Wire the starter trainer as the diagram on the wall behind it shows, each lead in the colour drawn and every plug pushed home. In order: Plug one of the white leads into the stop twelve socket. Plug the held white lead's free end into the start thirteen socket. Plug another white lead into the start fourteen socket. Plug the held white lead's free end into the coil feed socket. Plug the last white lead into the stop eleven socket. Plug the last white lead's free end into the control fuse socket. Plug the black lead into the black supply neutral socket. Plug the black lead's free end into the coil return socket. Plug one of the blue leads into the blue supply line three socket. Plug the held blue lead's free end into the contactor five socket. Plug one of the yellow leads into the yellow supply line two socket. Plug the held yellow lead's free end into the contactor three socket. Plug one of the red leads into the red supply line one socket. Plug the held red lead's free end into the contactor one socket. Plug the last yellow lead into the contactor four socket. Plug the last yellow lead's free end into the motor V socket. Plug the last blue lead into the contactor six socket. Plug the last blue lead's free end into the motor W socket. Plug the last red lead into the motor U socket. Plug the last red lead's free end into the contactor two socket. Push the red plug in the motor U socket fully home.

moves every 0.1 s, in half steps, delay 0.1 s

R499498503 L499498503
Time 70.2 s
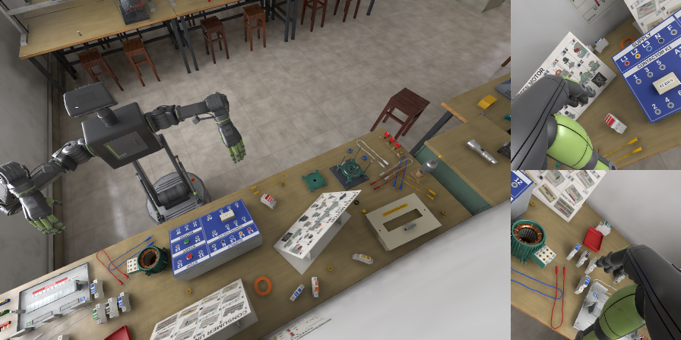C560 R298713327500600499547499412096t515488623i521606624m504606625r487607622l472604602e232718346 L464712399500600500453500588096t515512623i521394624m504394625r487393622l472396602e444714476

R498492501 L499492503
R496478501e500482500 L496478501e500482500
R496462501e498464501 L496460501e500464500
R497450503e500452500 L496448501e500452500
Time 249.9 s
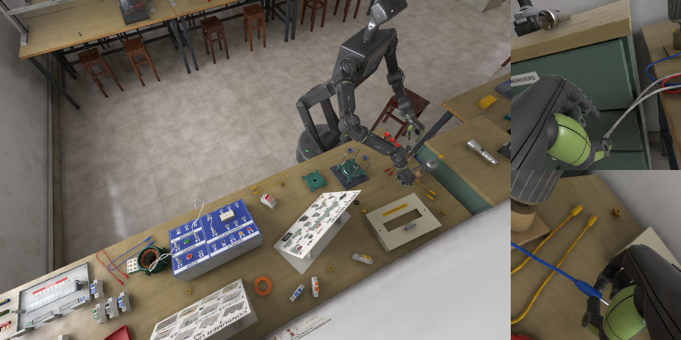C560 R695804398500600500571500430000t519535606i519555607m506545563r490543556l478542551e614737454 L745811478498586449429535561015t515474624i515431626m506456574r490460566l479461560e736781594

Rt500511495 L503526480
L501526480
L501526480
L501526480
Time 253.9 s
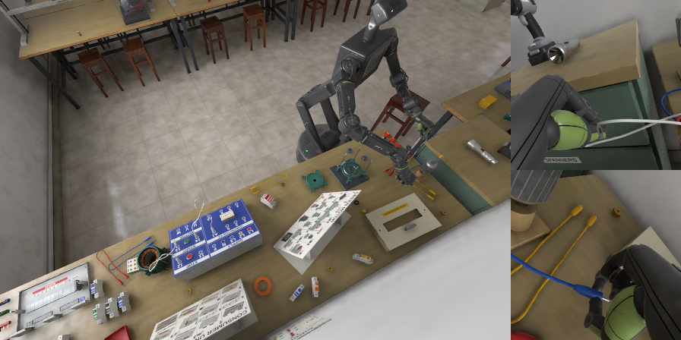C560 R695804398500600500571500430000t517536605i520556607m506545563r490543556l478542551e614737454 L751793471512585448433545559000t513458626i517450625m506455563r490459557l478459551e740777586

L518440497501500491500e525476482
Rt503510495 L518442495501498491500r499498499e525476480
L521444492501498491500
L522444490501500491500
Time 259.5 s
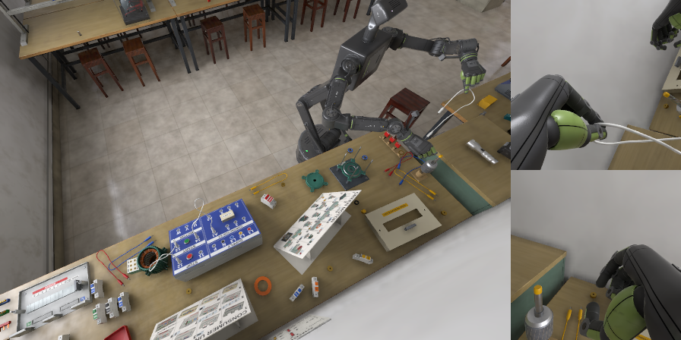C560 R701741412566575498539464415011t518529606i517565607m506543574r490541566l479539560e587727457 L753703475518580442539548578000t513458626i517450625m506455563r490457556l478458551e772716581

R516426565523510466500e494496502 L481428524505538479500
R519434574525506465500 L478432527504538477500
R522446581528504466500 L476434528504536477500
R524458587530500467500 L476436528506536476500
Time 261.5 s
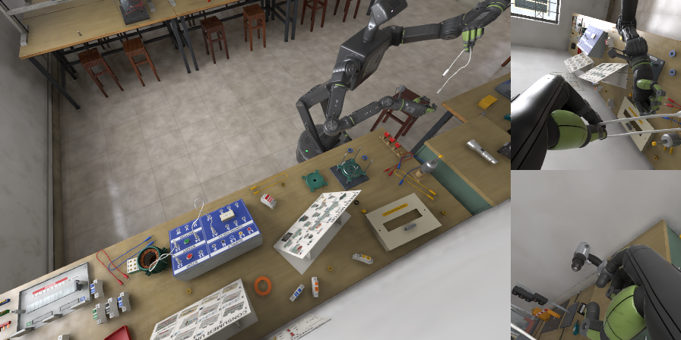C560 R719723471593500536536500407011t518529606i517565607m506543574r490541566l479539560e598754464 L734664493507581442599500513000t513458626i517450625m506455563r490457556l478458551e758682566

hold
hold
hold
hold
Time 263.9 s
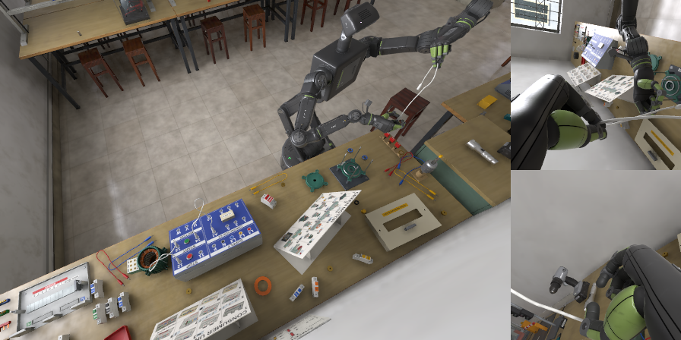C560 R665723442595500530530500405011t518529606i517565607m506543574r490541566l479539560e540754442 L681664463504581441600500506000t513458626i517450625m506455563r490457556l478458551e707682532

B483435488
B483435488
B483436488
B484437489
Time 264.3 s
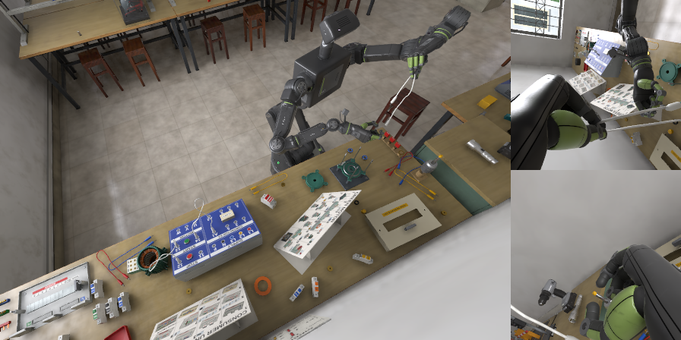C560 R635723428596500527527500404011t518529606i517565607m506543574r490541566l479539560e510754432 L652664448501581441600500503000t513458626i517450625m506455563r490457556l478458551e680682516

B484439489
B485441489
B486445490
B487449491
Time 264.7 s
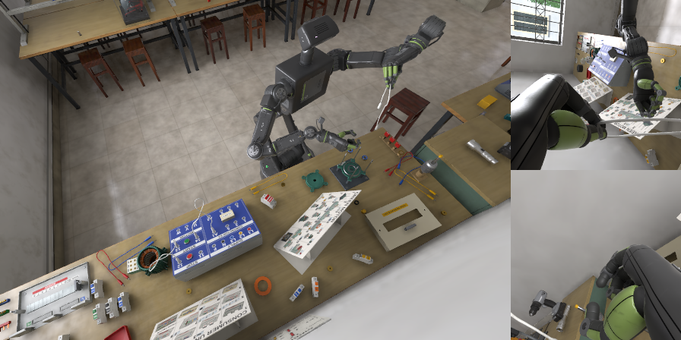C560 R606723416597499523523500403011t518529606i517565607m506543574r490541566l479539560e482754424 L624664435500581441600500500000t513458626i517450625m506455563r490457556l478458551e655682503

B488453491
B489457492
B490463493
B492469494
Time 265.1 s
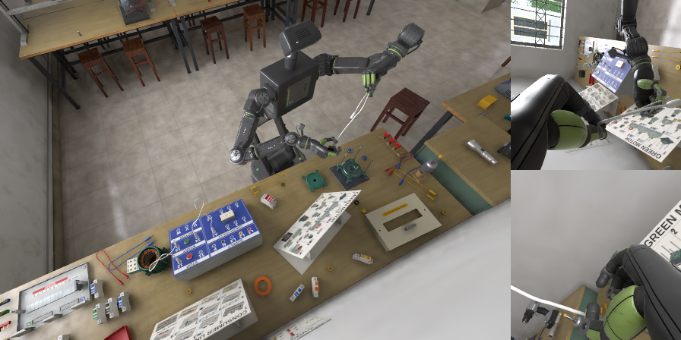C560 R585723407598500521521500402011t518529606i517565607m506543574r490541566l479539560e462754419 L603664426498581441600500497000t513458626i517450625m506455563r490457556l478458551e636682494

B494475495
B495481497
B497488498
B499494499
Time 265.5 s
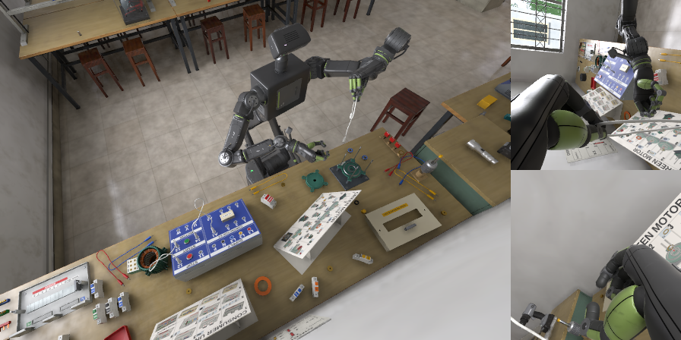C560 R573723403598500520520500402011t518529606i517565607m506543574r490541566l479539560e453754417 L592664422497581441600500496000t513458626i517450625m506455563r490457556l478458551e628682489

B500497499
B499493499
B499487498
B498480497
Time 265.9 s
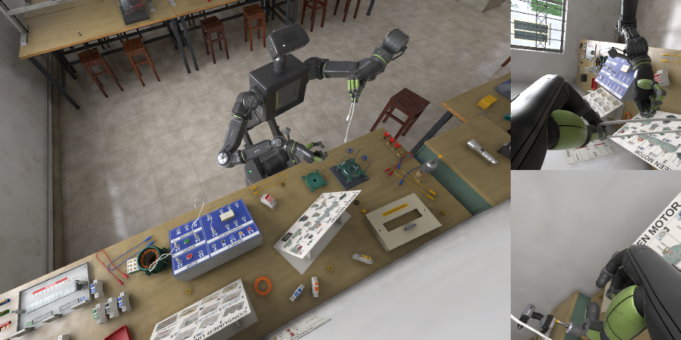C560 R572723402598500519519500402011t518529606i517565607m506543574r490541566l479539560e449754415 L591664421497581441600501496000t513458626i517450625m506455563r490457556l478458551e625682487

B498473496
B497467495
B497462494
B496458493
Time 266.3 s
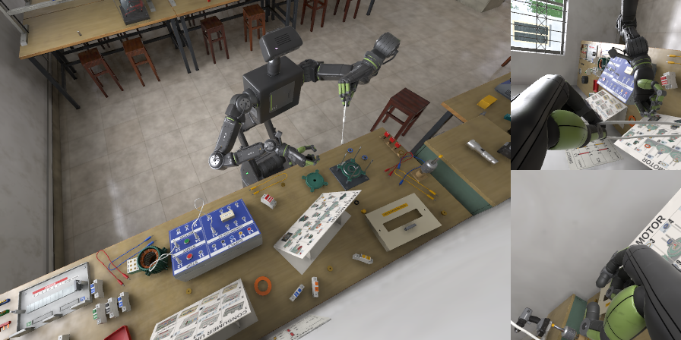C560 R559723395598500518518500402011t518529606i517565607m506543574r490541566l479539560e436754410 L577664414496581441600500494000t513458626i517450625m506455563r490457556l478458551e612682479

B496453493
B495449492
B495445492
B495441491
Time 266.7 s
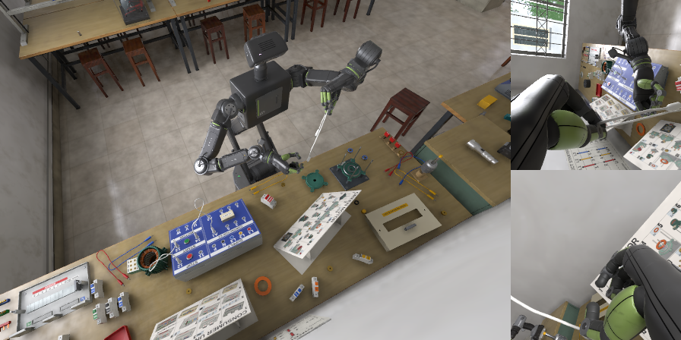C560 R538723385599500516516500401011t518529606i517565607m506543574r490541566l479539560e414754402 L557664403495581441600500492000t513458626i517450625m506455563r490457556l478458551e592682467

B495438491
B494437490
B494436490
B494435490
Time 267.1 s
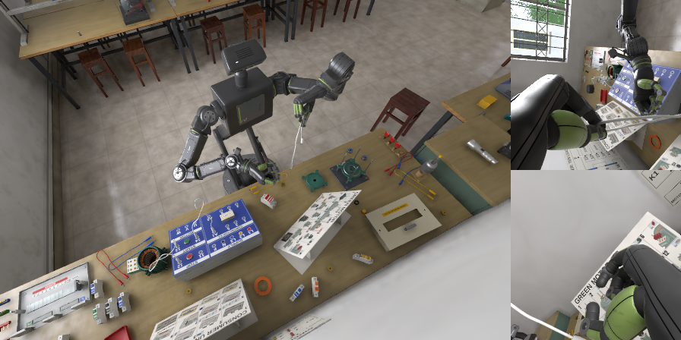C560 R510723371599500513513500401011t518529606i517565607m506543574r490541566l479539560e387754392 L530664389493581442599500489000t513458626i517450625m506455563r490457556l478458551e567682452

B494435490
B494436490
B495437490
B495438490
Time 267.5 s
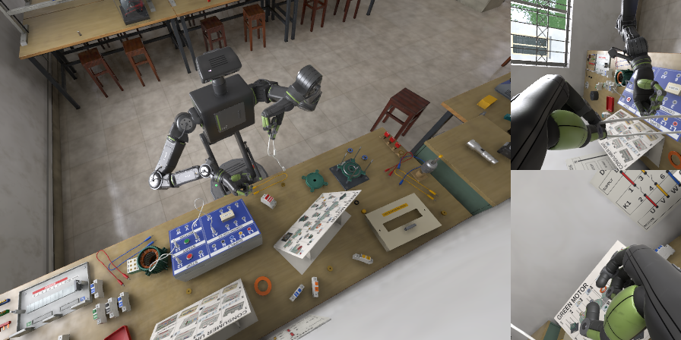C560 R481723359599500510510500401011t518529606i517565607m506543574r490541566l479539560e359754383 L501664376492581442599500486000t513458626i517450625m506455563r490457556l478458551e541682438

B495441491
B495444491
B495447492
B495451493
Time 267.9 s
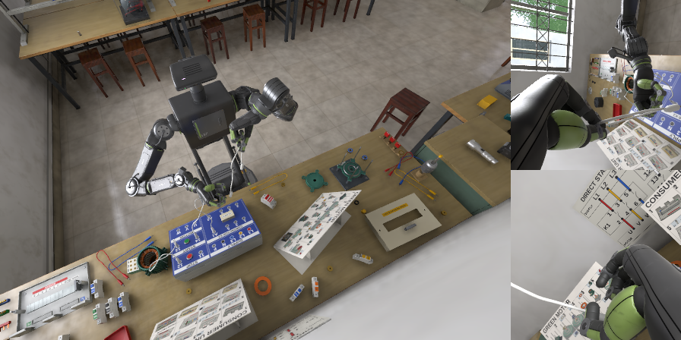C560 R454723348600499507507500400011t518529606i517565607m506543574r490541566l479539560e334754376 L475664365490581442599500483000t513458626i517450625m506455563r490457556l478458551e517682426

B496456493
B497461494
B497466495
B497472496
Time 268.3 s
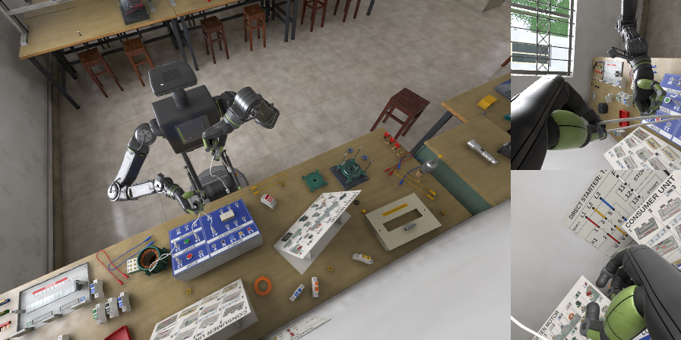C560 R435723341600499505505500400011t518529606i517565607m506543574r490541566l479539560e316754371 L456664357489581442598500481000t513458626i517450625m506455563r490457556l478458551e500682418

B498478496
B499484497
B499490499
hold
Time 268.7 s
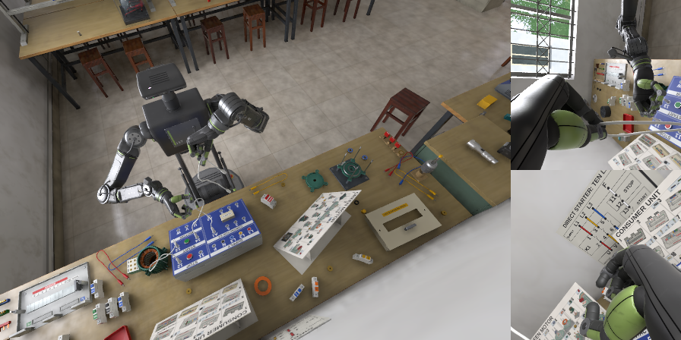C560 R425723337600499504504500400011t518529606i517565607m506543574r490541566l479539560e309754369 L446664353488581442598500480000t513458626i517450625m506455563r490457556l478458551e493682415

hold
hold
hold
hold
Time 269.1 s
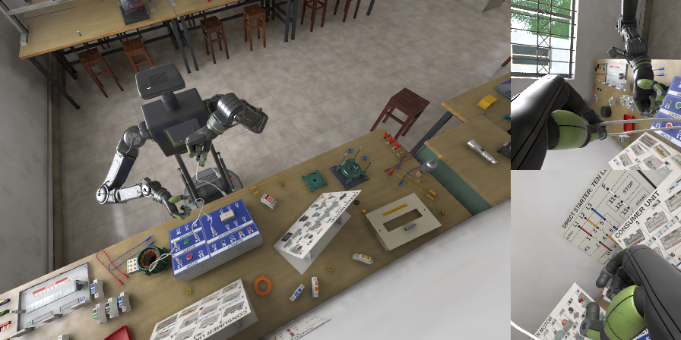C560 R426723338600500504504500400011t518529606i517565607m506543574r490541566l479539560e308754369 L447664354488581442598500481000t513458626i517450625m506455563r490457556l478458551e492682415

hold
hold
hold
hold
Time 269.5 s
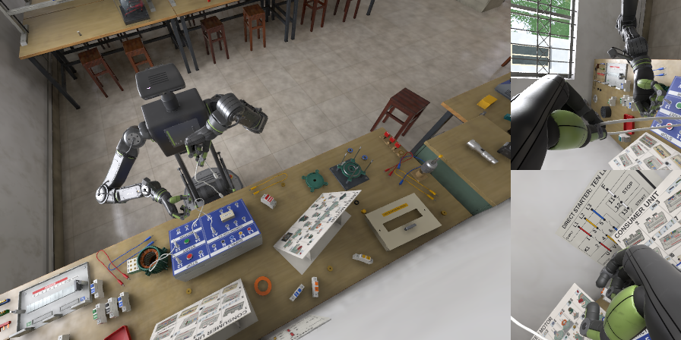C560 R425723337600500504504500400011t518529606i517565607m506543574r490541566l479539560e308754370 L446664353488581442598500481000t513458626i517450625m506455563r490457556l478458551e492682415

hold
R523510532500498500500t500498500i500501500
R544524560500496500500
R555530571498494501500
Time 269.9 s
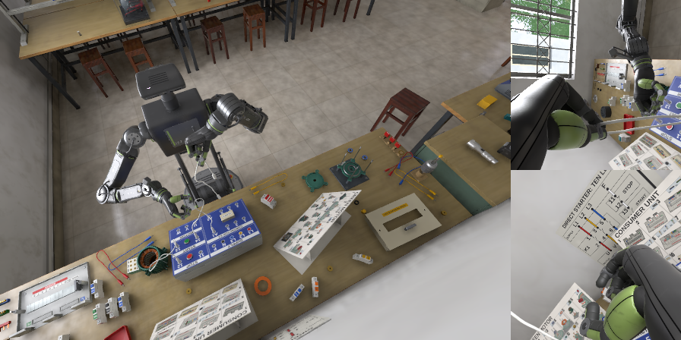C560 R428725341600500506506500400012t518528606i517566608m506543574r490541566l479539560e313759370 L446664353488581442598500481000t513458626i517450625m506455563r490457556l478458551e492682415

R551526568e553544510
R532514544500498500500e534524504
R511502517e513508501
Re502500499
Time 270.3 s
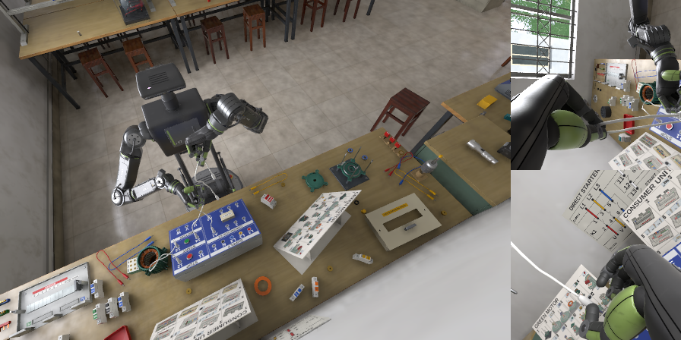C560 R437729352600499508508500400013t518527606i517566608m506543574r490541566l479539560e321766372 L447664354488581442598500481000t513458626i517450625m506455563r490457556l478458551e492682415

hold
hold
R499498503
hold
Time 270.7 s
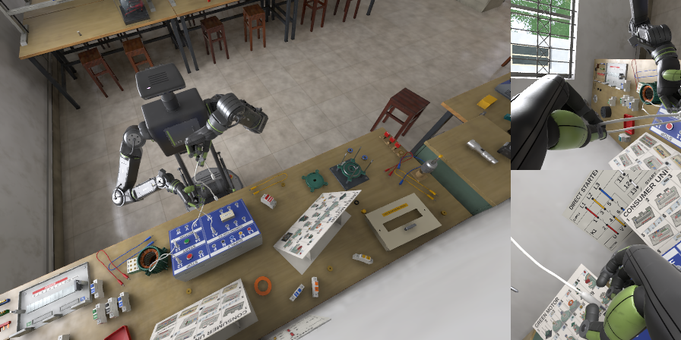C560 R437729352600500508508500400013t518527606i517566608m506543574r490541566l479539560e320765372 L446664353488581442598500481000t513458626i517450625m506455563r490457556l478458551e492682415

hold
hold
hold
hold
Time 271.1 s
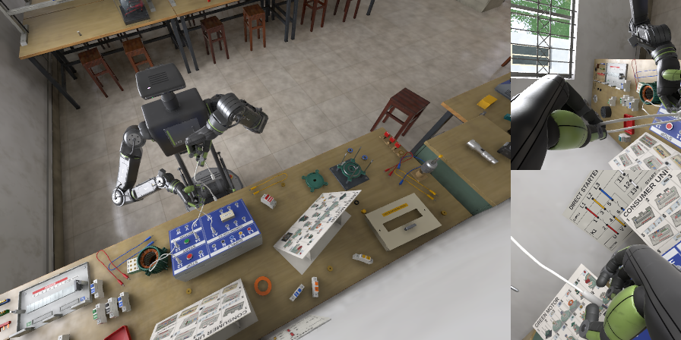C560 R436729352600500508508500400013t518527606i517566608m506543574r490541566l479539560e320765372 L446664354488581442598500481000t513458626i517450625m506455563r490457556l478458551e492682415

hold
hold
hold
hold
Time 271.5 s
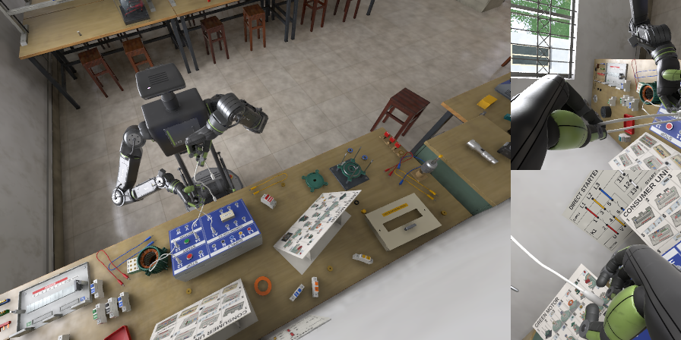C560 R436729352600500508508500400013t518527606i517566608m506543574r490541566l479539560e320765372 L447664354488581442598500481000t513458626i517450625m506455563r490457556l478458551e492682415

hold
hold
hold
R507510495501500502500
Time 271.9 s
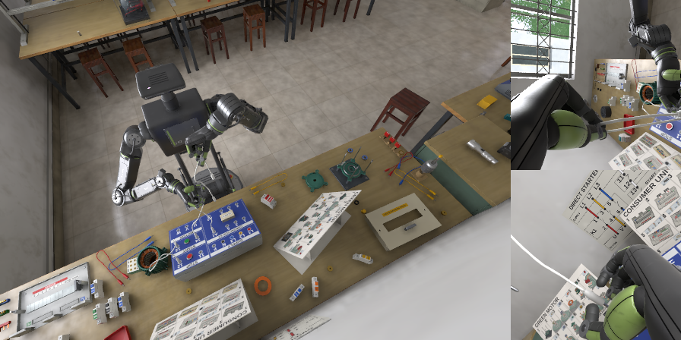C560 R436729352600500508508500400013t518527606i517566608m506543574r490541566l479539560e320765372 L447664354488581442598500481000t513458626i517450625m506455563r490457556l478458551e492682415

R513522489503500503500
R515524488
R518522491503498501500
R521516494
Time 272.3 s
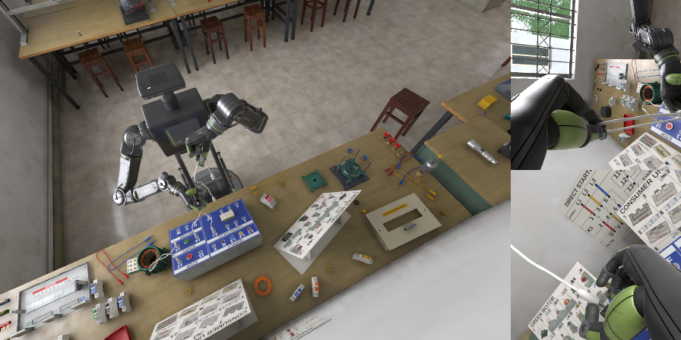C560 R439734350600501508508502400013t518527606i517566608m506543574r490541566l479539560e322767373 L447664353488581442598500481000t513458626i517450625m506455563r490457556l478458551e492682415

R525510497503500501500
R530504501
R531500503
R519500504
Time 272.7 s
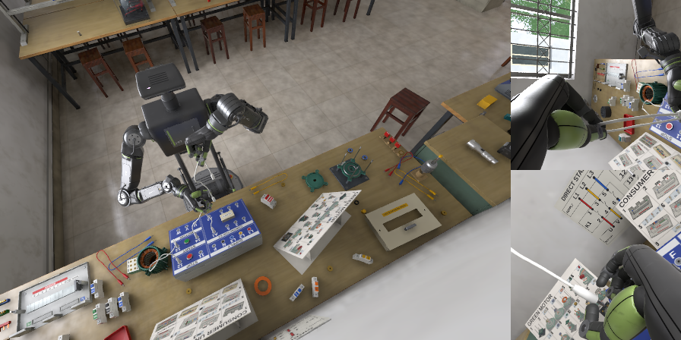C560 R445736349600501509509503400013t518527606i517566608m506543574r490541566l479539560e329769372 L446664354488581442598500481000t513458626i517450625m506455563r490457556l478458551e492682415

R506498504
hold
hold
hold
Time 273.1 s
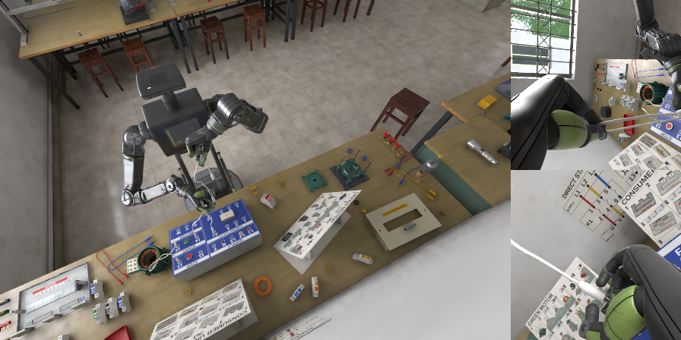C560 R447736349600502508508503400013t518527606i517566608m506543574r490541566l479539560e330770372 L447664354488581442598500481000t513458626i517450625m506455563r490457556l478458551e492682415

hold
R498498501
R496498500
hold
hold
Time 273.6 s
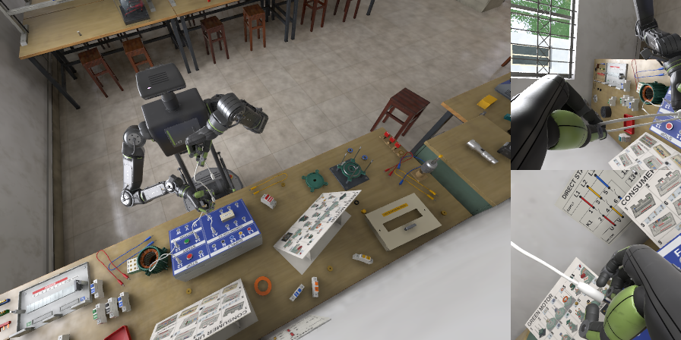C560 R446736349600502508508503400013t518527606i517566608m506543574r490541566l479539560e329769372 L447664354488581442598500481000t513458626i517450625m506455563r490457556l478458551e492682415

hold
R498498501
R494496502
hold
hold
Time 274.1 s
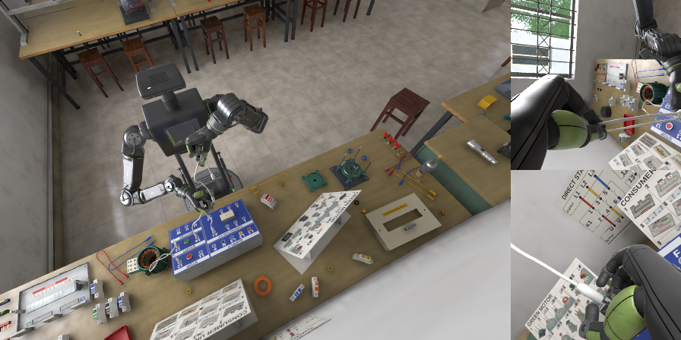C560 R445736349600502508508503400013t518527606i517566608m506543574r490541566l479539560e328769372 L447664354488581442598500481000t513458626i517450625m506455563r490457556l478458551e492682415

hold
Rt500505500i501495500
hold
Ri500495500
Ri500495500
